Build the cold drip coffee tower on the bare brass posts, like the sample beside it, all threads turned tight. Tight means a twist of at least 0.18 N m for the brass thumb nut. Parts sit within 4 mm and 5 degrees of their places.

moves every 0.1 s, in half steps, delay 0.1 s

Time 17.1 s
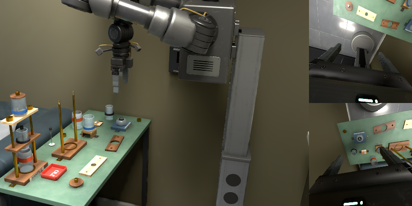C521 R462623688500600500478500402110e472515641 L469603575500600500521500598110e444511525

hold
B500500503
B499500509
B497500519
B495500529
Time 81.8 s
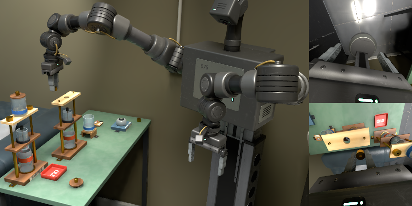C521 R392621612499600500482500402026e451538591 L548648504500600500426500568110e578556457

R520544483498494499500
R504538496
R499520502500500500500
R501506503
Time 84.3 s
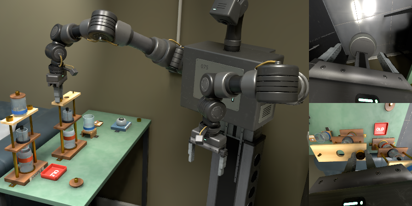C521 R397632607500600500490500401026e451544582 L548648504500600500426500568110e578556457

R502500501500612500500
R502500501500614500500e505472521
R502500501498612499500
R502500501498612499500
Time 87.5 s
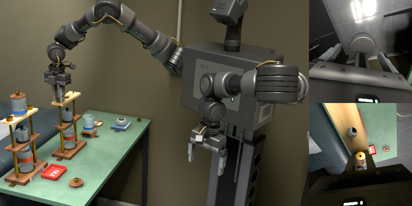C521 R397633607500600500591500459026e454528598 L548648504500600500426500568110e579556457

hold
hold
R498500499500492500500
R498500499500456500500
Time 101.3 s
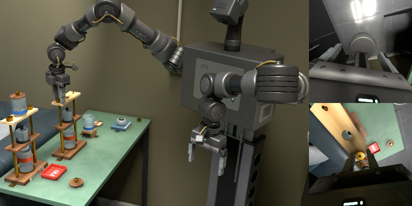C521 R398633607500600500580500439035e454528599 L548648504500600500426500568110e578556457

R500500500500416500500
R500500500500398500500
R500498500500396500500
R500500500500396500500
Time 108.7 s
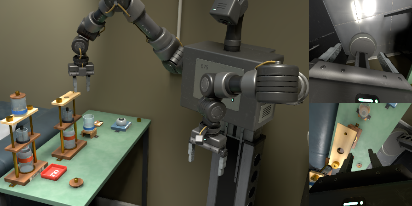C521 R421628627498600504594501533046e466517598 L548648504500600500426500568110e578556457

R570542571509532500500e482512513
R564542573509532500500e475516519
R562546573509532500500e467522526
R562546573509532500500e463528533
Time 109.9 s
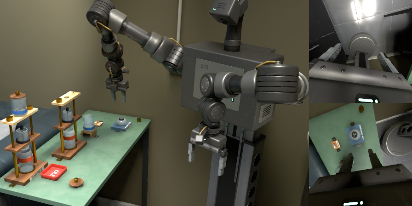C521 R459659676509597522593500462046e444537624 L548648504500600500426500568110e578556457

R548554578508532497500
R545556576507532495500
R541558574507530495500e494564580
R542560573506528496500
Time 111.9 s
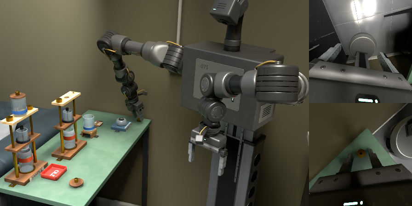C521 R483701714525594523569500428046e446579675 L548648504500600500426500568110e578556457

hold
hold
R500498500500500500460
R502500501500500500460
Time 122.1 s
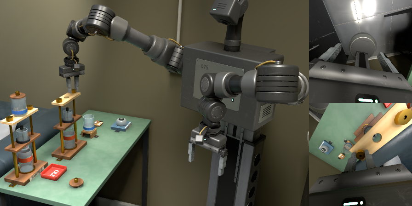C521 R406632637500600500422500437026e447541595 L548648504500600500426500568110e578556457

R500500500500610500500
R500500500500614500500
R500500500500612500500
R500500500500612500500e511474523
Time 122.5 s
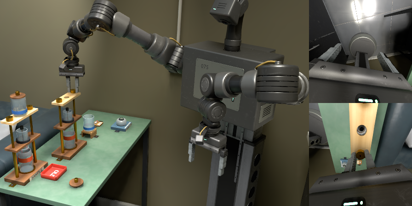C521 R406632637500600500401500511026e449536598 L548648504500600500426500568110e578556457

R500500500500612500500
R500500500498612499500
R500500500498614499500
R500500500500612500500e510476525
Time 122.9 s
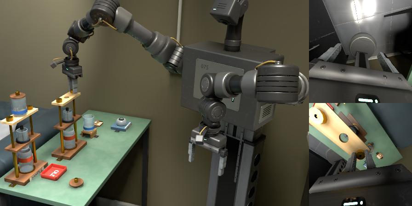C521 R406632637500600500442500581026e451531602 L548648504500600500426500568110e578556457

R500500500500612500500
R500500500500614500500
R500500500500612500500
R500500500500610500500
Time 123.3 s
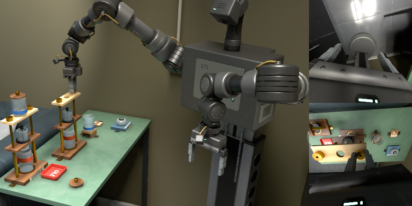C521 R406633637500600500522500597026e453527607 L548648504500600500426500568110e578556457

R500500500500612500500e510482534
R500500500500614500500
R500500500498612499500
R500500500500612500500
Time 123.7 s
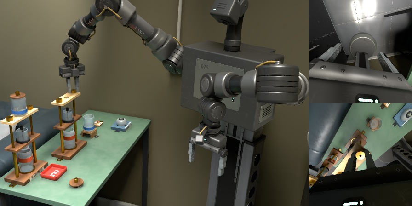C521 R406633637500600500587500549026e455523613 L548648504500600500426500568110e578556457

R500500500500612500500
R500500500500612500500
R500500500500612500500e507490539
R500500500500604500500e507492530
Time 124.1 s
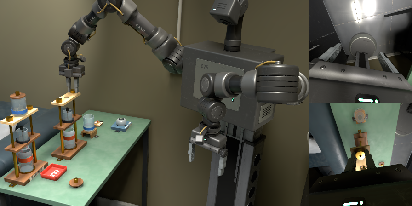C521 R406633637500600500595500468026e456521619 L548648504500600500426500568110e578556457

R500500500500566500500
hold
hold
hold
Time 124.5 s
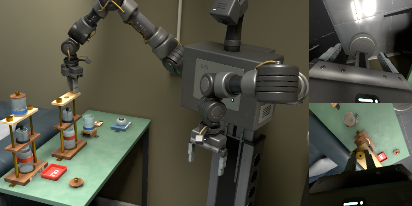C521 R406633637500600500575500434026e457520624 L548648504500600500426500568110e578556457

R500500500500500500510
R500500500500500500509
hold
hold
R500498500500492500500
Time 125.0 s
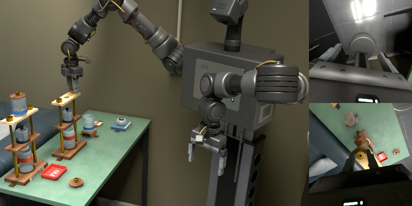C521 R406633637500600500575500434035e457520624 L548648504500600500426500568110e578556457

R502498501500456500500
R502500501499418502500
R501500498499400502500
R500500500500396500500
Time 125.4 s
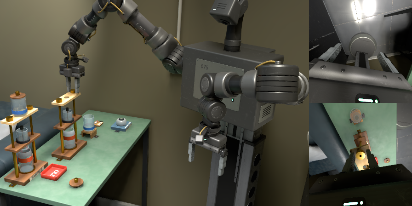C521 R406633637500600500595500470035e456521621 L548648504500600500426500568110e578556457

R498500499500396500500
R500500500500396500500
R500500500500394500500
R500498500500394500500
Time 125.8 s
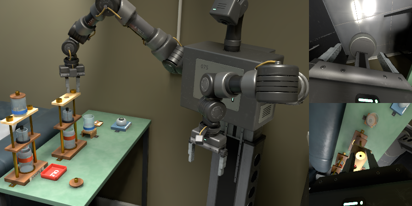C521 R406633637500600500589500546035e455523614 L548648504500600500426500568110e578556457

R502500501500396500500e493512479
R502500501500396500500
R500500500500394500500
R500500500500396500500
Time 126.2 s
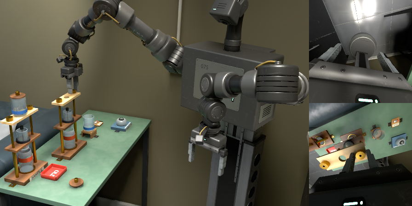C521 R406633637500600500530500595035e453526608 L548648504500600500426500568110e578556457

R500500500500396500500
R501500498500396500500e493516483
R500500500499394502500
R501498503499396502500
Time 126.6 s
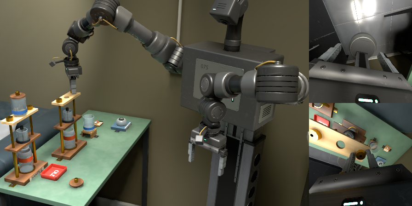C521 R406633636500600500454500589035e451531603 L548648504500600500426500568110e578556457

R502498501500394500500
R500500500501396498500
R498502499500396500500e491520487
R500500500500396500500
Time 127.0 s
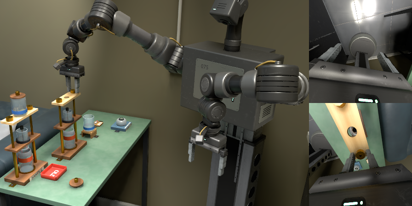C521 R406632637500600500405500531035e449535598 L548648504500600500426500568110e578556457

R502500501500394500500
R502500501500402500500
R500500500500440500500
R500500500498478499500
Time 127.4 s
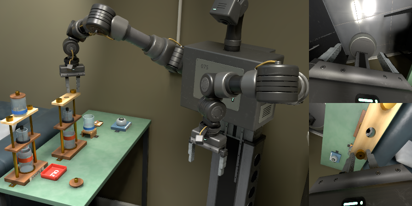C521 R406633637500600500409500459035e447540595 L548648504500600500426500568110e578556457

hold
R502500501500500500465
hold
hold
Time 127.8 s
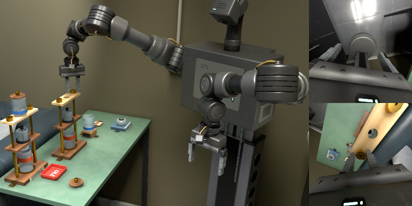C521 R406633637500600500410500456035e447541595 L548648504500600500426500568110e578556457

hold
hold
hold
R500498500500508500500
R500498500500546500500e506484510
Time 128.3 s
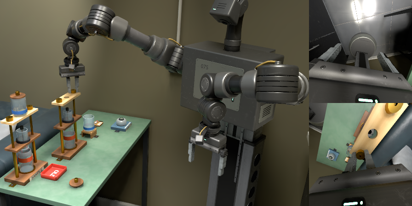C521 R406633637500600500410500456024e447541595 L548648504500600500426500568110e578556457

R500498500500588500500
R500498500500610500500
R500498500500612500500
R500498500500612500500e510472521
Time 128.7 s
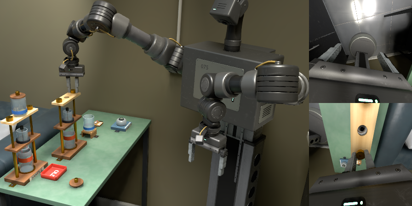C521 R406633637500600500400500509024e448537597 L548648504500600500426500568110e578556457

R500498500500612500500
R500498500500612500500
R500498500500612500500
R500498500500610500500e511476528
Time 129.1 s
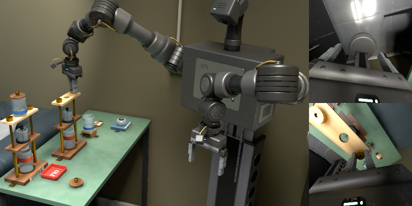C521 R406633637500600500440500580024e450532601 L548648504500600500426500568110e578556457

R500498500500612500500
R500498500500612500500
R500498500500612500500
R500500500500612500500
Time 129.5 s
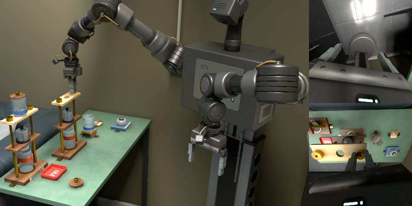C521 R406633637500600500519500598024e452528606 L548648504500600500426500568110e578556457

R500500500500614500500e511480532
R500498500500614500500
R500498500500612500500
R500498500500610500500
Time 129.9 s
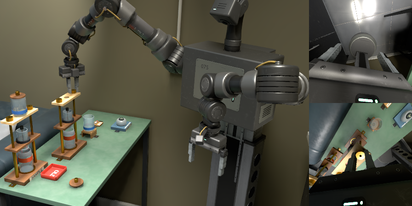C521 R406633637500600500586500551024e454524613 L548648504500600500426500568110e578556457

R500498500500612500500
R500500500500612500500
R500500500500610500500e508488538
R500500500500612500500
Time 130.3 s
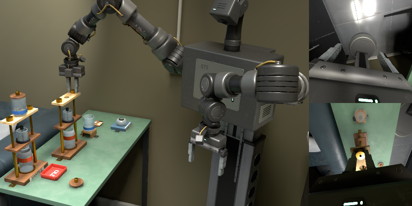C521 R406633637500600500596500470024e456522619 L548648504500600500426500568110e578556457

R500498500500604500500
R500498500499566502500
R500498500499524502500
hold
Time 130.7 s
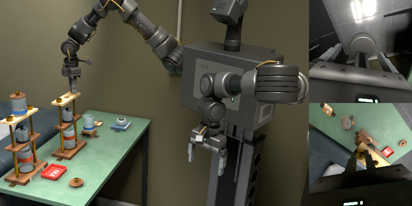C521 R406633637500600500555500416024e457520625 L548648504500600500426500568110e578556457

hold
hold
R500498500500500500511
hold
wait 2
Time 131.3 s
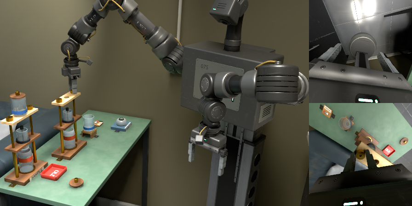C521 R406633637500600500553500415035e457520625 L548648504500600500426500568110e578556457

R500500500500492500500
R500500500500456500500
R500500500500418500500
R501500498500398500500
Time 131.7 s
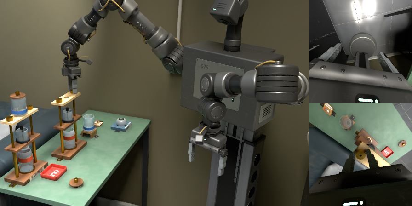C521 R406633637500600500564500423035e457520624 L548648504500600500426500568110e578556457

R501500498500394500500
R502500501500396500500e494508477
R501500503500396500500
R500500500499394502500
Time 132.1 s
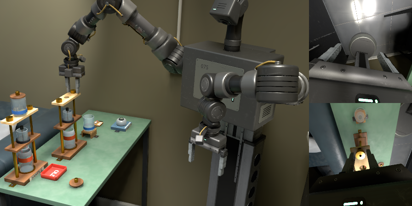C521 R406633637500600500599500489035e455522617 L548648504500600500426500568110e578556457

R500500500500394500500
R500498500500394500500
R500500500500394500500
R502500501500396500500e495514479
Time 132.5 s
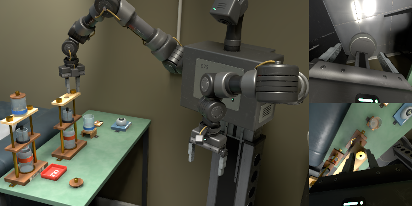C521 R406633637500600500578500563035e454525611 L548648504500600500426500568110e578556457

R502500501500394500500
R500500500500396500500
R500500500500396500500
R500500500500394500500
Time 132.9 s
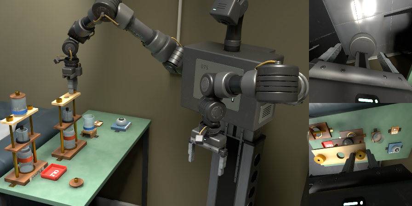C521 R406633637500600500511500599035e452528606 L548648504500600500426500568110e578556457

R500500500500394500500e493514483
R500500500498396499500
R500498500498394499500
R502500501500394500500
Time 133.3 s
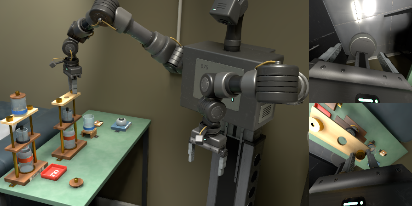C521 R406633637500600500437500578035e450532602 L548648504500600500426500568110e578556457

R501500498499396502500
R501500498499396502500e493518487
R500500500500394500500
R502500501500396500500
